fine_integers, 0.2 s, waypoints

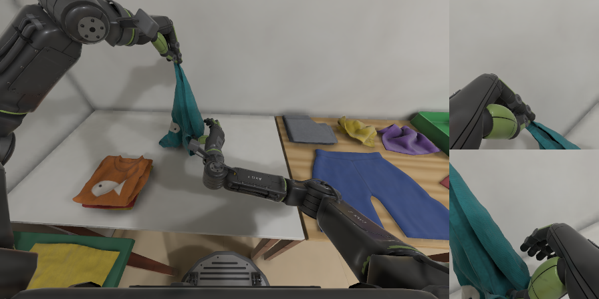R 549 93 905, 71 63 -33, 71 -63 32, 60, tips 15 9 124, 21 84 125, 4 84 125, -13 85 122, -27 87 109. L 573 136 1140, 44 -19 -88, -81 34 -48, 0, tips 12 -48 123, 21 -48 125, 1 -52 126, -13 -47 122, -28 -49 109. Base. Camera 101 2 1297, 66 0 -75, 0 -100 0
54914,9290,90494,-20581,-12303,-16743,6038,1513,898,12396,2117,8424,12527,404,8447,12533,-1267,8480,12169,-2749,8693,10942,57322,13588,113951,-15505,23411,-6065,0,1169,-4757,12280,2142,-4847,12507,114,-5218,12649,-1259,-4726,12192,-2755,-4879,10915,0,0,0

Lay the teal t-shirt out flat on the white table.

54808,8877,89874,-20572,-12304,-16743,6026,1519,877,12395,2112,8353,12522,408,8497,12534,-1264,8498,12170,-2737,8692,10942,57308,13585,113968,-15498,23409,-6053,53,2032,-7904,10387,1852,-2795,11449,501,-4002,11971,-1259,-4810,12192,-2745,-4952,10914,-9,0,1
